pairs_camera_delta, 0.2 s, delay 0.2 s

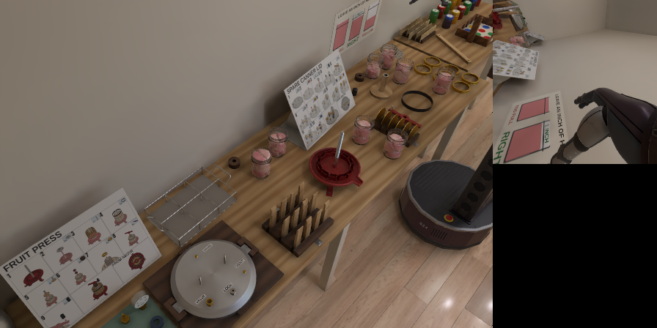R 752 -773 1947, -68 22 70, -72 -2 -70, 81, tips 13 -11 103, 20 89 104, 5 90 105, -8 33 56, -18 33 50. Base. Camera 1331, 0 -68 -74

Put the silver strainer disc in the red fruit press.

position x=+64 y=+2 z=+156 rotation rx=-50.9 ry=+31.1 rz=+27.8 thumb thumb_x=+0 thumb_y=+0 thumb_z=+0 index index_x=+0 index_y=+0 index_z=+0 middle middle_x=+0 middle_y=+0 middle_z=+0 ring ring_x=+0 ring_y=+0 ring_z=+0 little little_x=-1 little_y=+0 little_z=+0
